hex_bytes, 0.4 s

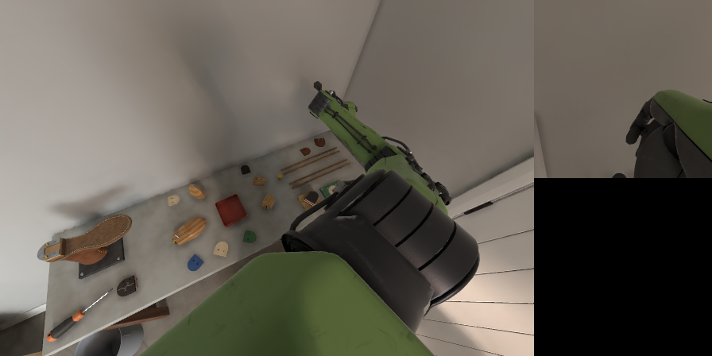R 297 557 639, 10 86 50, 99 -15 5, 23, tips 17 20 106, 17 73 108, 6 44 74, -10 40 66. Base. Camera 846, 0 86 52, 100 0 0

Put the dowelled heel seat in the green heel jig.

8147EA81D7F77F87FCC27800800800800800800800800800800800800BB27EB75F
